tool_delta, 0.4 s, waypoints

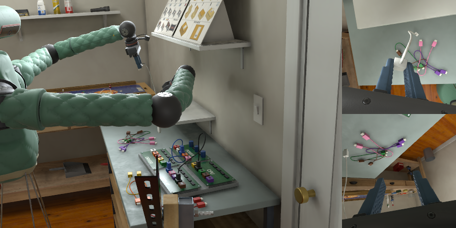R -76 468 1813, -60 71 36, -52 0 -86, 48. L -188 327 2121, 22 95 21, -8 23 -97, 19. Base. Camera 745, -1 28 96, 100 5 0

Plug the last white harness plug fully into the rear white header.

R500501500 L515551351500500500481 B500500500
